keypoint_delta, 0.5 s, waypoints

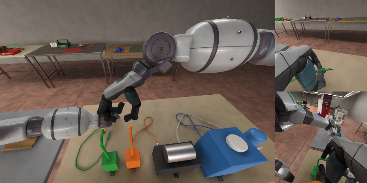R -57 292 187, 1 93 -38, -100 0 -3, 10, tips 24 37 134, 26 80 135, 9 55 93. L -168 664 483, 33 90 29, 65 0 -76, 2, tips 24 -41 133, 27 -71 135, 9 -56 79. Base. Camera 1547, 0 65 76, 100 0 0

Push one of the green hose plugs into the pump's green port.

R500500500496499500505499500t500499500i500501500m500500500 L658488619514499440539499441t501493497i501507497m500500500 B500500500
